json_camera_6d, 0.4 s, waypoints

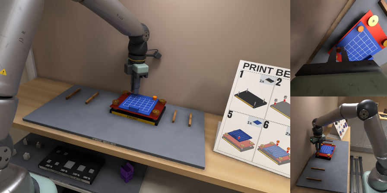R -43 -27 774, -9 88 46, 48 45 -75, 15. Camera 1261, 9 -88 -46
{"arm": {"position": [-0.043, -0.027, 0.774], "rotation": [0.872, -0.154, 0.465, 0.481, 0.447, -0.754], "gripper": 0.015}}

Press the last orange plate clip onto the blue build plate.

{"arm": {"position": [-0.044, -0.024, 0.775], "rotation": [0.876, -0.149, 0.459, 0.474, 0.448, -0.758], "gripper": 0.000}}
